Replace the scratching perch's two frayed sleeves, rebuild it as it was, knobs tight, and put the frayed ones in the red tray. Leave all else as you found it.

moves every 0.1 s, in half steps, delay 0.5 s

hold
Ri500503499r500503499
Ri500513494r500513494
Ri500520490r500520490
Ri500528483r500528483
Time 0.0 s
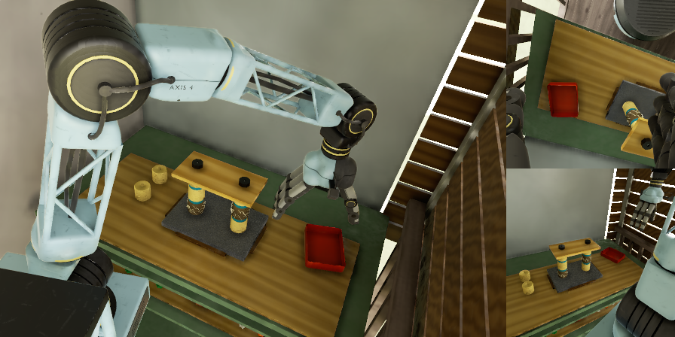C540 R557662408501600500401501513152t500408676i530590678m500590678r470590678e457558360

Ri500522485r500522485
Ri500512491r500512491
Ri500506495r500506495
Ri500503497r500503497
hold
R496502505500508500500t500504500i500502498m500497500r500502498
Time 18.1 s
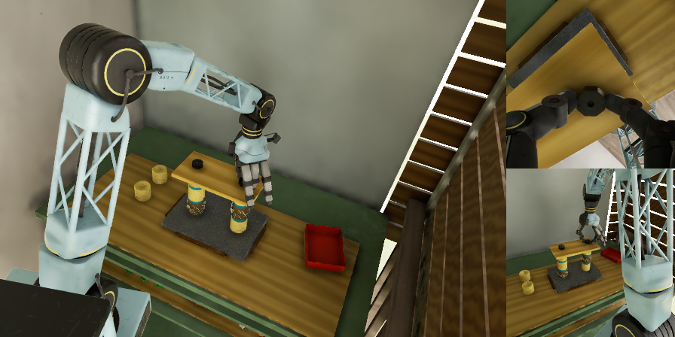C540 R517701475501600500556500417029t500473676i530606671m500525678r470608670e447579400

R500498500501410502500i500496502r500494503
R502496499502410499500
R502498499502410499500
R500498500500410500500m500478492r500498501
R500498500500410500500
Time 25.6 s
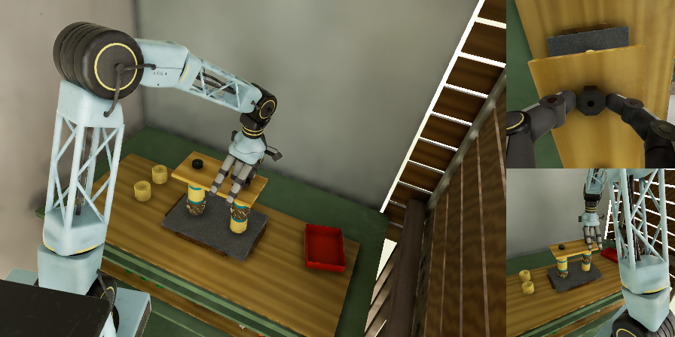C540 R517701475500600500445500417031t500472676i530624657m500527679r470625657e442580404

R500498500500408500500i500492506m500478492r500492506
R500498500500408500500i500492506r500492505
R500498500500408500500t500514495i500492505r500492505
R500498500502408499500i500492505r500494504
R500498500502408499500i500494504r500493504
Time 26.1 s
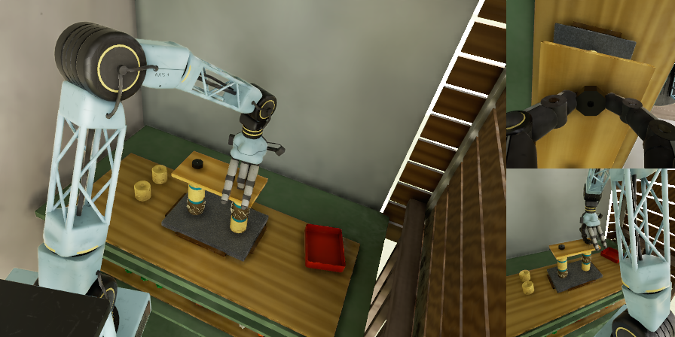C540 R517701475500600500491500400029t500472675i530618663m500525678r470616664e444579402

R500498500500408500500i500493504
R500498500500408500500i500496502r500497502
R500498500501408502500i500498501r500497501
R500498500501408502500i500498501
R500498500500408500500
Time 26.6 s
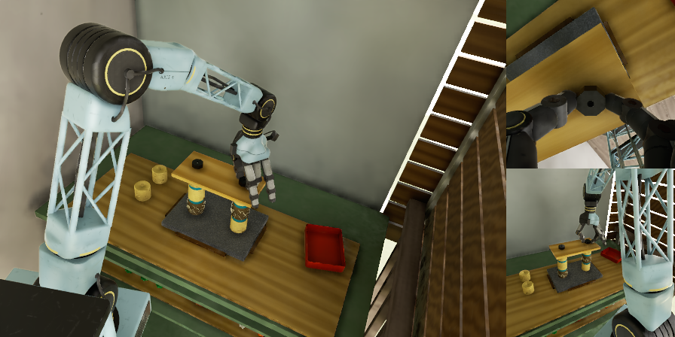C540 R517701475500600500567500425029t500473676i530606671m500525678r470606671e447579400

R500496500502408499500r500497501
R500496500502408499500r500496502
R500498500501408502500
R500498500500408500500
R500496500500408500500
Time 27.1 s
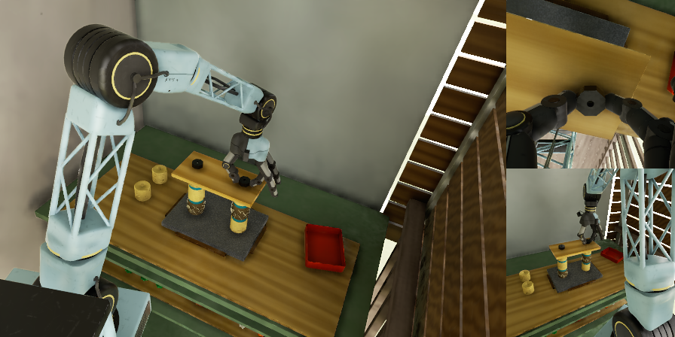C540 R517701475500600500600500498029t500473675i530600674m500525678r470599675e450578398

R500496500500408500500
R500498500501408502500
R500496500500408500500
R500496500500408500500
R500496500500408500500
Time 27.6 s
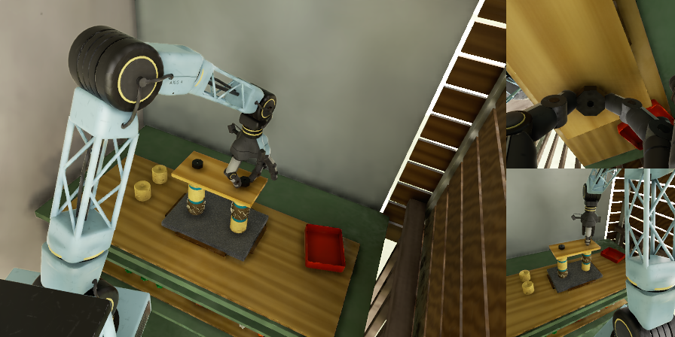C540 R517701475500600500570500571029t500472675i530599675m500525678r470595676e453578395

R500496500501408502500
R500496500502408499500
R500496500502408499500
R500496500500408500500
R500496500500408500500
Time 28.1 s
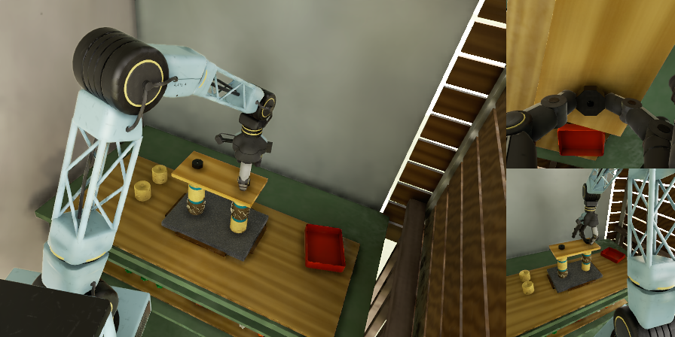C540 R517701475500600500496500600029t500472675i530599675m500525678r470595676e455578393

R500496500500408500500e516502485
R500496500500408500500
R500496500501408502500
R500496500503406500500
R500496500502414499500
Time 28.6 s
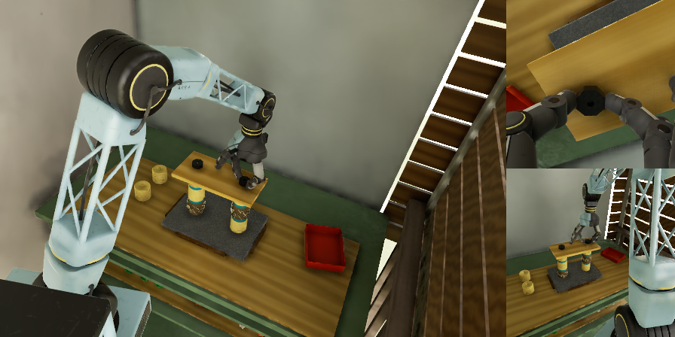C540 R517701475500600500425500566029t500473675i530599675m500525678r470595676e458578391

R500496500500448500500
R500496500500480500500
R500496500500498500500
hold
R500500500500500500500
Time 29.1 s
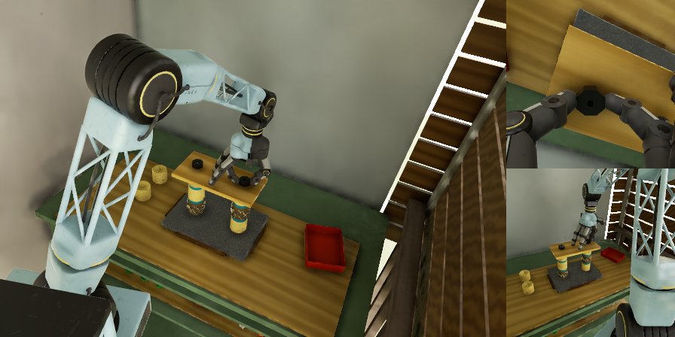C540 R517701475500600501401500490029t500473675i530599675m500525678r470595676e461579388

hold
hold
hold
R500496500500504500500t500511496i500499500m500482494
R500496500500508500500t500504499m500493498
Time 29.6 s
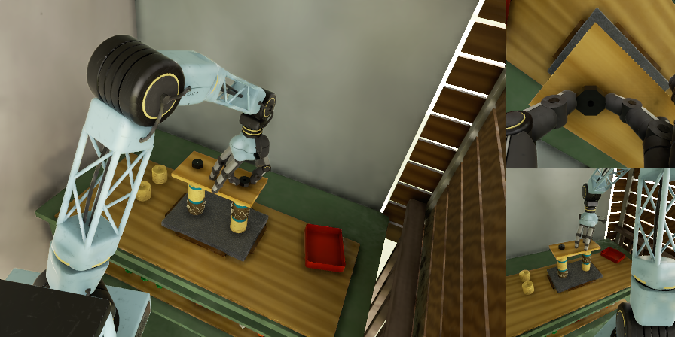C540 R517701475500600500403500474029t500473675i530599675m500525678r470595676e462579388

R500496500500508500500t500499500i500501500m500501500
R500496500500508500500i500501500
R500498500500508500500t500499500
R500498500500512500500m500500499
R500498500500540500500t500497500m500502500
R500498500500572500500t500493500i500507496m500506500r500508496
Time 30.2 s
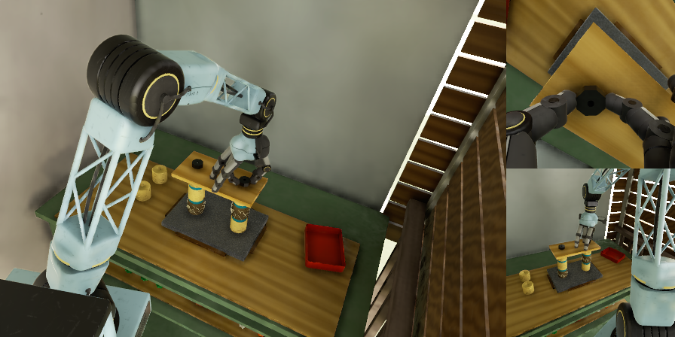C540 R517701475500600500402500478031t500472676i530599675m500526678r470595676e462579388

R498500501500590500500t500491500i500513492m500509500r500517491
R500500500498592501500t500494500i500518488r500519489
R500500500498592501500i500517488m500503500r500516489
R500500500498592501500r500511491
R499500498499590498500i500508494r500510492
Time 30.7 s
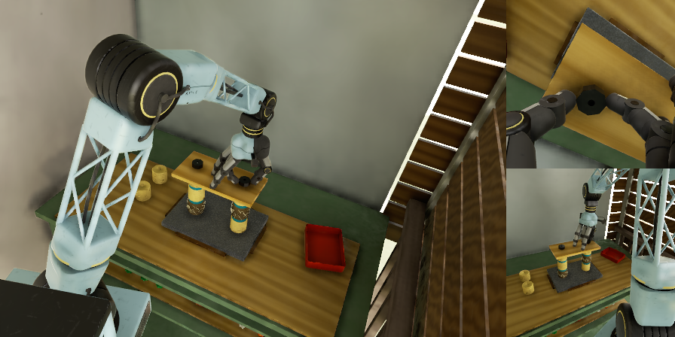C540 R518700475500600501400500507038t500468676i530600674m500530678r470596676e460579389

R499500498499588498500i500504496r500507494
R500500500500588500500r500505496
R500500500500588500500i500502498
R500500500500590500500i500505496
R499500498498588501500
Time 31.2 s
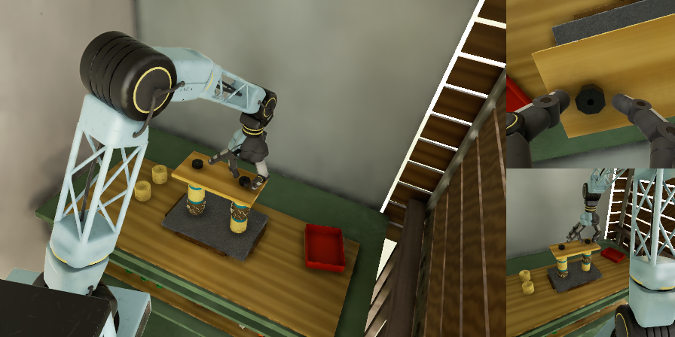C540 R518700475500600500436500577050t500463676i530622660m500536678r470620661e457578391

R500500500498588501500i500503497
R501500502500588500500
R500500500500590500500
R499500498500588500500
R500500500500588500500
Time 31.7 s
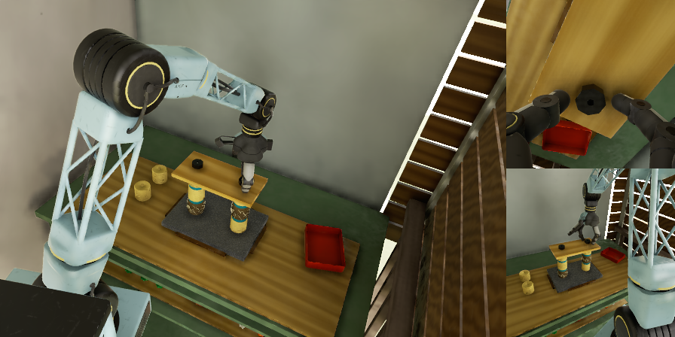C540 R517700475500600500510500600050t500463676i530624658m500536678r470625657e455578393

R500500500500588500500
R500500500500588500500
R500500500498590501500
R498500501498590501500
R498500501500592500500
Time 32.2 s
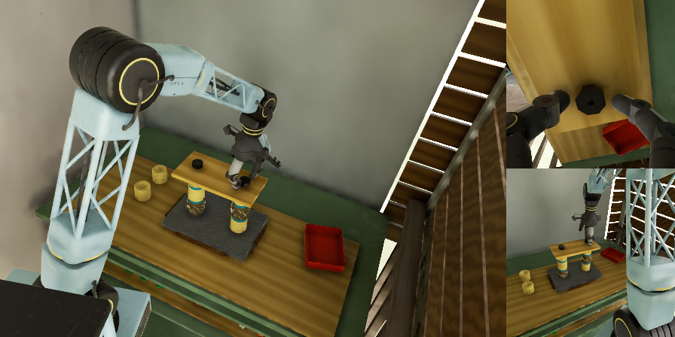C540 R518701475500600501577500563050t500463676i530625657m500536678r470625657e452578395

R500500500499592498500
R502500499500592500500
R500500500500592500500
R500500500500592500500
R500500500498592501500
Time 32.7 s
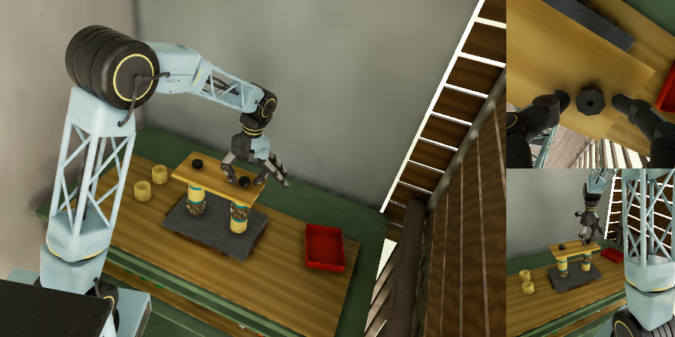C540 R517701475500600501599500489050t500463676i530625657m500536678r470625657e449579398

R500500500498592501500e493502508
R500500500498592501500
R500500500500592500500
R498500501499592498500
R500500500497592500500
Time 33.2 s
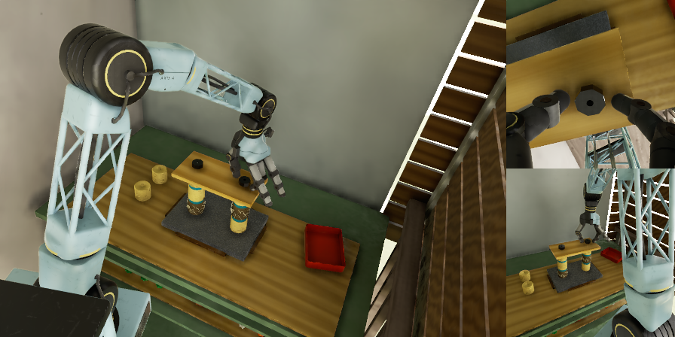C540 R517701475500600501559501419050t500463676i530625657m500536678r470625657e446579400

R500500500498592501500
R501500502500590500500t500501500m500499500
R500500500500562500500t500504500m500495500
R499500498500524500500t500508500m500492500
R502500499500498500500t500511500m500490500
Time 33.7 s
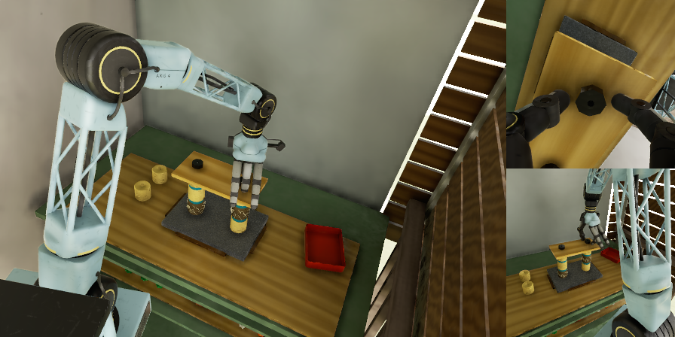C540 R517701475500600500481500402050t500463676i530625657m500536678r470625657e444579403

R500500500500490500500t500512500m500489500
R500498500500490500500t500508500
R500500500500490500500t500503498i500498502m500493497r500499501
R500500500500466500500t500508496i500493506m500485494r500495504
R500500500500434500500t500513495i500493506m500478491r500491508
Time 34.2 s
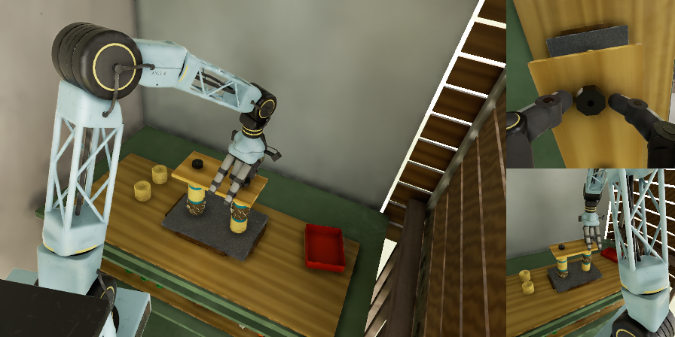C540 R517701475500600500442500418037t500469676i530625657m500529678r470625657e442580404

R500498500502412499500i500492506
R500498500502408499500t500514495i500492506m500478492r500492506
R500498500502408499500i500492506r500492506
R500498500500408500500i500492505r500492506
R500498500500408500500i500492505r500492505
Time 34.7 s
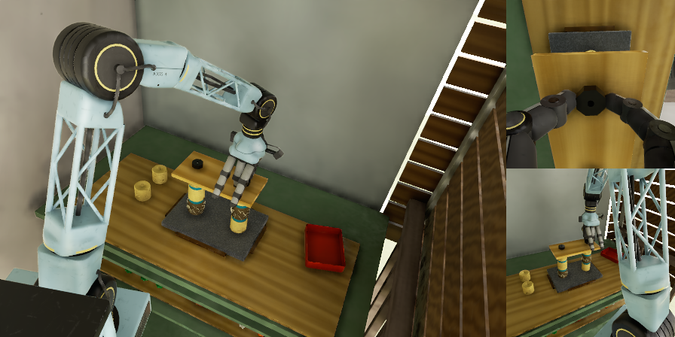C540 R517701475500600500466500406030t500472675i530620661m500526678r470620661e443580404

R500498500500408500500i500492505r500496503
R500498500500408500500i500492505
R500498500503408500500t500514496i500492504r500498501
R500496500503408500500r500500499
R502496499500408500500
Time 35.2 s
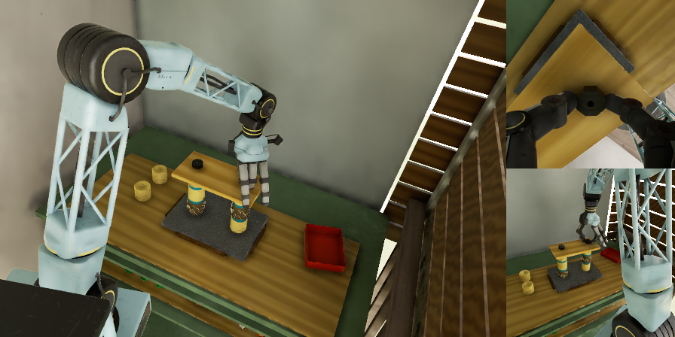C540 R517701475500600500545500411029t500473675i530608670m500525678r470609670e446579401

R500498500500408500500i500496502
R500498500500408500500
R500496500501408502500
R500498500500408500500
R502498499502408499500
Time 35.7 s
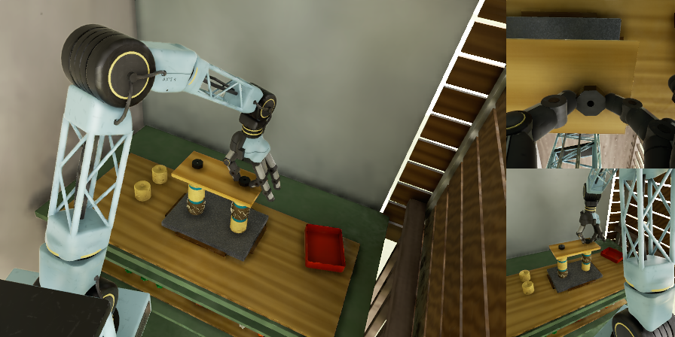C540 R517701475500600500596500472029t500472676i530598675m500525678r470602674e449579398

R500496500502408499500
R500496500501408502500
R500498500500408500500
R502498499500408500500e516500488
R502496499500408500500
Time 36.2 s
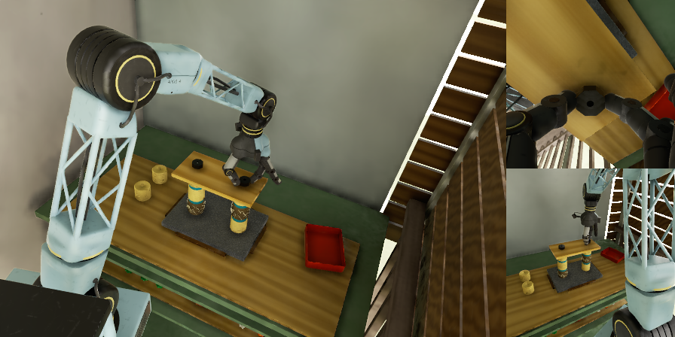C540 R517701475500600500586500551029t500472676i530595677m500525678r470602674e451578396

R502496499500408500500
R500496500502408499500
R500496500503408500500
R500496500500408500500
R500496500500408500500
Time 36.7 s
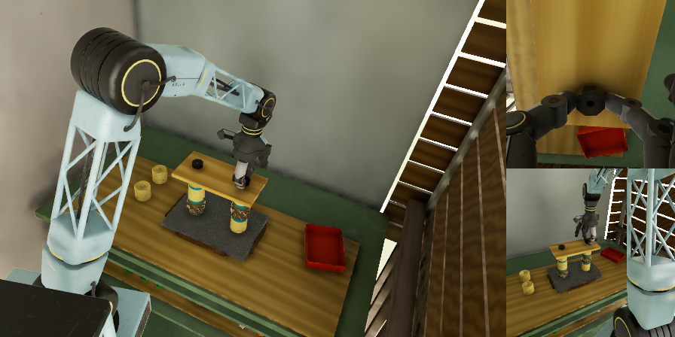C540 R517701475500600500522500597029t500472676i530594677m500525678r470602674e455578394

R500496500500408500500
R500496500500408500500
R500496500500408500500
R500494500500406500500
R500494500501406502500
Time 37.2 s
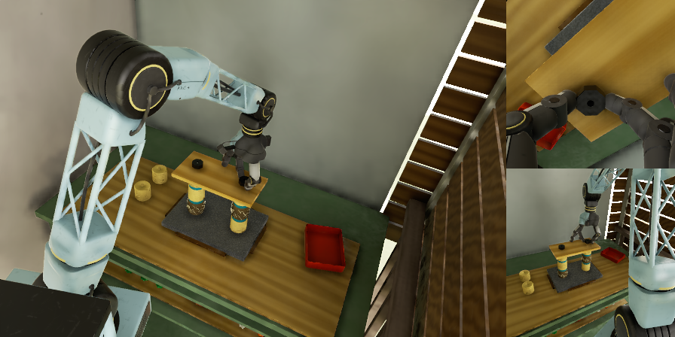C540 R517701475500600500444500583029t500473676i530594677m500525678r470602674e457578391

R500494500503408500500
R500492500502414499500
R500492500500444500500
R500494500500478500500
hold
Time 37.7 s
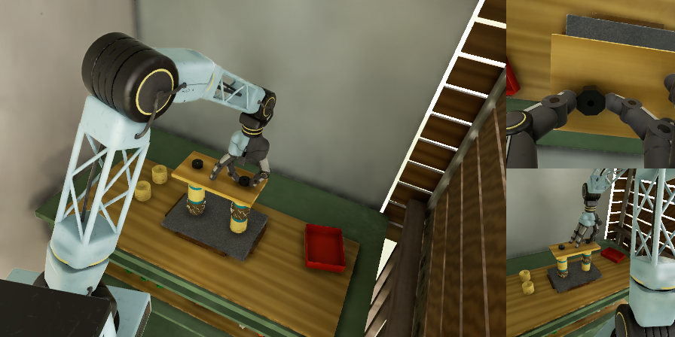C540 R517700475500600500401500516029t500473676i530594677m500525678r470602674e460579390

hold
R500500500500500500500
hold
hold
hold
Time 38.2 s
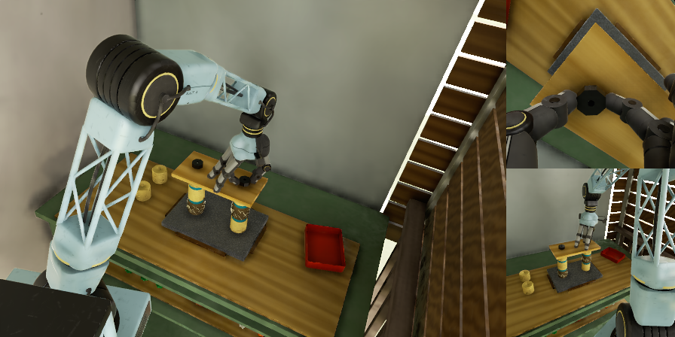C540 R518700475500600500403500475029t500473676i530594677m500526678r470602674e461579388

R500496500500502500500t500512496m500481493r500506497
R500492500500506500500t500505499m500492498r500502499
R500492500500508500500t500499500m500500501r500499500
R500494500500508500500m500501500
R500496500500508500500r500498501
R500498500500512500500t500499500m500500499
R499500498500540500500t500498499i500506497m500501499r500505498
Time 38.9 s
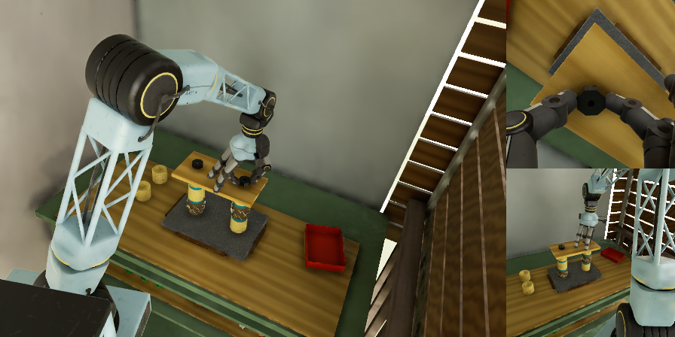C540 R518700475500600500403500476030t500473676i530594677m500526678r470605672e461579388

R499500498500572500500t500494499i500511494m500505499r500508495
R498500501500590500500t500490499i500517491m500509499r500513491
R500500500498590501500t500491500i500516490r500508494
R500500500498590501500t500495500i500516489m500504500r500513490
R502500499498590501500t500499500i500512491r500511491
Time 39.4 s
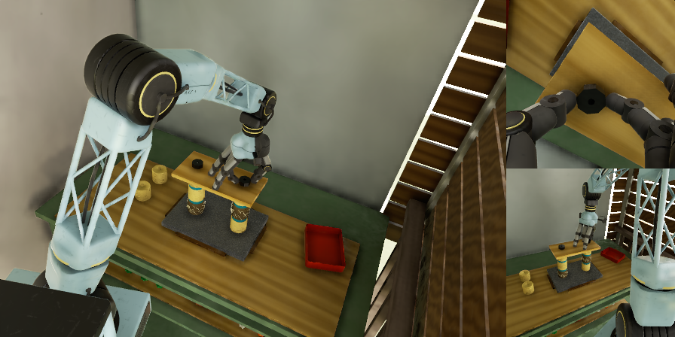C540 R518700475500600500400500491035t500470676i530595676m500529679r470603673e460579389

R500500500500588500500i500509492m500499500r500509493
R500500500500588500500i500505495
R499500498500588500500r500505496
R500500500498588501500i500503497r500505495
R500500500498588501500i500503497r500504496
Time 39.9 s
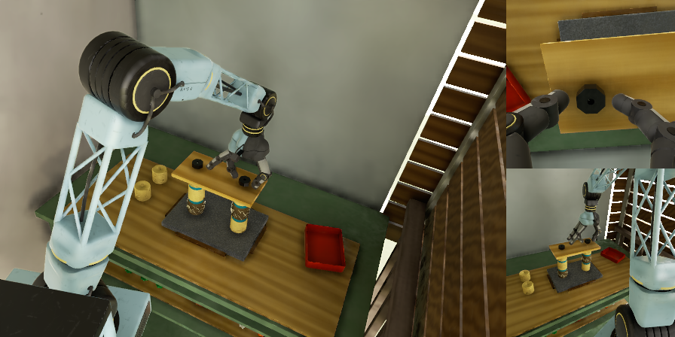C540 R518700475500600500424500565052t500461676i530619662m500537678r470616665e458578391

R500500500500590500500i500503497r500504496
R497500500499590498500i500503497r500503497
R497500500499588498500i500507494
R500500500498588501500
R502500499500588500500r500503497
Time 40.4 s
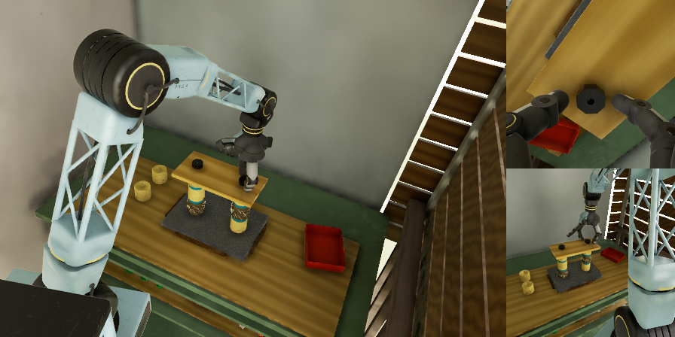C540 R518700475499600500492500600051t500461676i530619662m500536678r470620661e455578393

R500500500500588500500i500503497r500503497
R498500501500588500500r500503497
R500500500500590500500r500503497
R502500499500590500500i500503497r500503497
R500500500500588500500r500504496
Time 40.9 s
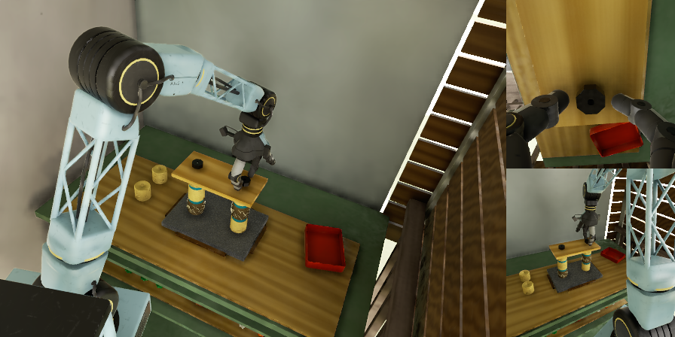C540 R518700475500600500565500576051t500461676i530624658m500536678r470619662e452578395

R500500500498588501500
R498500501498588501500r500506495
R500500500500590500500
R500500500500592500500
R500500500500594500500r500505496
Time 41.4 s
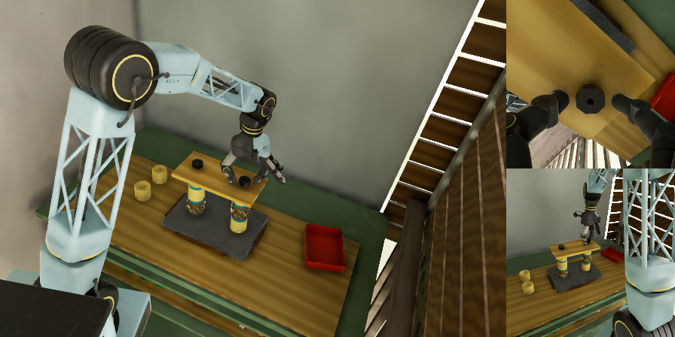C540 R518700475500600501600500507051t500461676i530622660m500536678r470615665e450578397

R501500502500592500500r500505496
R500500500500592500500r500505496
R500500500498592501500r500504496
R500500500498592501500r500503497e493502508
R501502502497592500500
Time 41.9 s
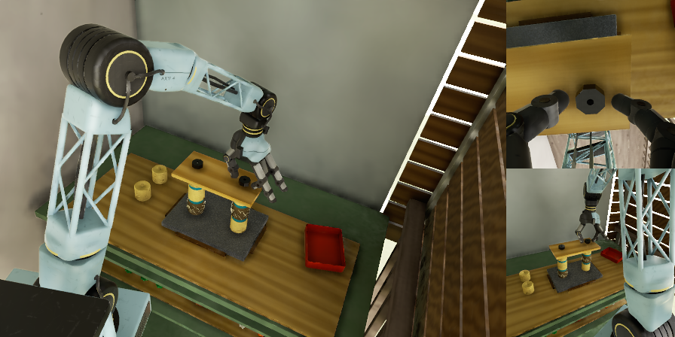C540 R517700475500600501574501432051t500462676i530622659m500536678r470618662e447579399

R502502499499592498500
R498500501500592500500
R497500500500592500500i500503498
R500500500498568501500t500503500m500497500
Rt500507500m500493500
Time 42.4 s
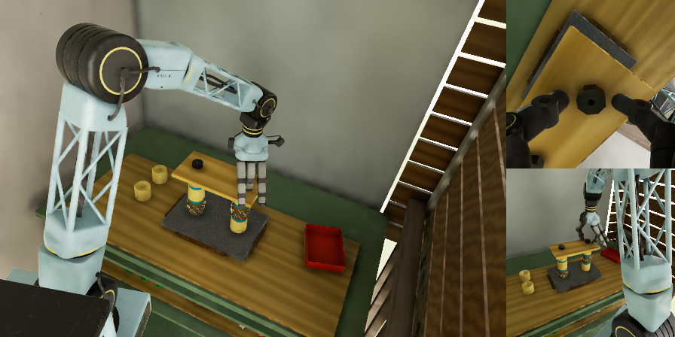C540 R518700475500600500501500400051t500462676i530622659m500536678r470624657e444579402

R502500499500502500500t500510500m500490500
R499498498500492500500t500511500m500489500
R500498500500492500500t500511500m500489500
R501500502500492500500t500499500m500499500
R500500500500470500500t500503498i500496503m500491496r500496503
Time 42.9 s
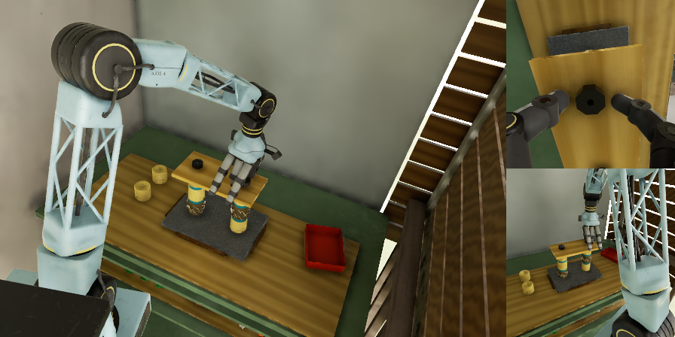C540 R517700475500600500442500419046t500464676i530624657m500534678r470625657e442580404

R500500500502438499500t500508496i500493506m500482493r500493506
R500500500502416499500t500513496i500492506m500479492r500492506
R500498500502408499500t500512496i500492506r500492506
R501498502500408500500t500513496i500492506m500479493r500492506
R500498500500408500500i500492505r500492505
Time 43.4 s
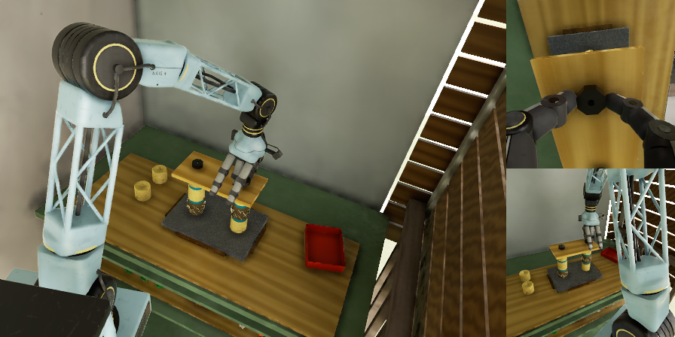C540 R517700475500600500451500413032t500471676i530624658m500527678r470624658e442580404

R500498500500408500500i500492505r500492505
R500498500503408500500i500492505r500492505
R500498500503408500500i500492505r500492505
R500498500500408500500i500492504r500492505
R500498500500408500500i500492504r500491504
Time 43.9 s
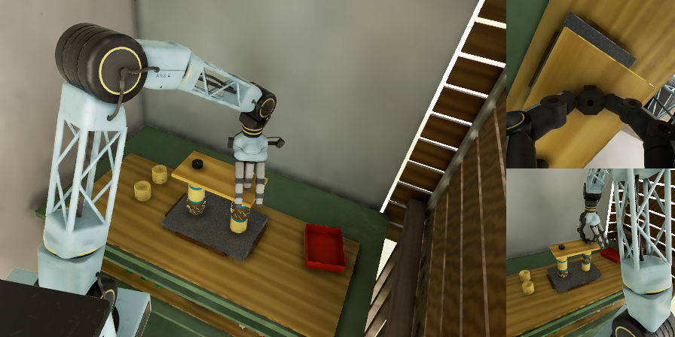C540 R517700475500600500527500404029t500472675i530612667m500525677r470612667e445579401

R500498500500408500500i500493504r500493503
R500498500503408500500
R500498500503408500500
R500498500500408500500
R500498500500408500500
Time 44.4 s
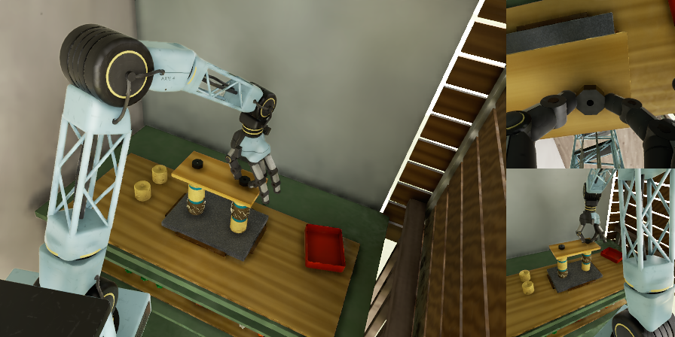C540 R517700475500600500589500454029t500472675i530599673m500525677r470599674e448579399

R500498500500408500500
R500498500501408502500
R500498500500408500500
R500498500500408500500
R499498498500408500500
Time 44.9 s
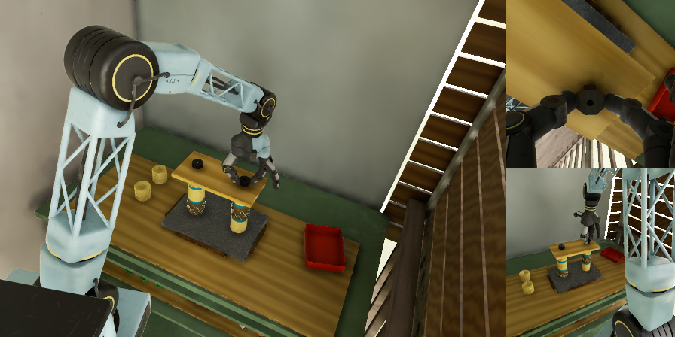C540 R517700475500600500594500533029t500472675i530595676m500525678r470595676e450578396

R500498500500408500500
R500496500500408500500
R500496500501408502500
R500498500501408502500
R500498500500408500500
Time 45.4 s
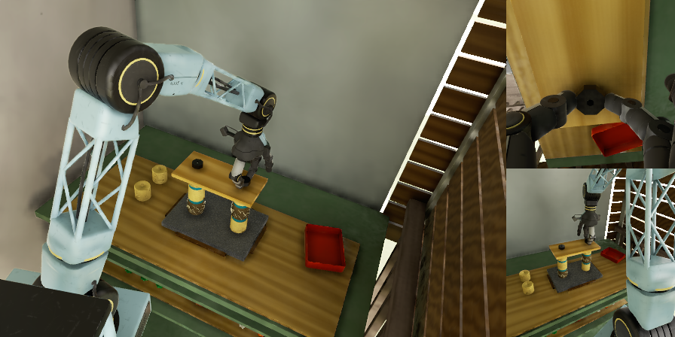C540 R517700475500600500541500591029t500472675i530595676m500525678r470595676e453578394

R500496500502408499500
R502496499502408499500e515500486
R502496499500408500500
R502496499500408500500
R500496500500410500500
